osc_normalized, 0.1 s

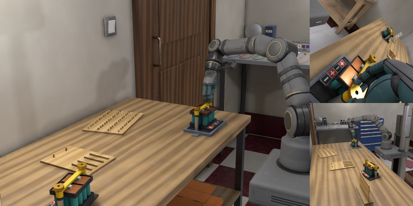R 451 -152 104, 0 0 -100, 1 100 0, 20, tips 12 23 104, 20 56 105, 6 55 105. Base. Camera -134 1259 573, 49 -82 -30, -86 -51 -3

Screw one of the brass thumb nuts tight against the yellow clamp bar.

[0.000, 0.000, 0.000, -0.001, 0.001, -0.308, 0.89, 0.000, 0.000, 0.000, 0.000, 0.000, 0.000, 0.000, 0.000, 0.000, 0.000, 0.000, 0.000]
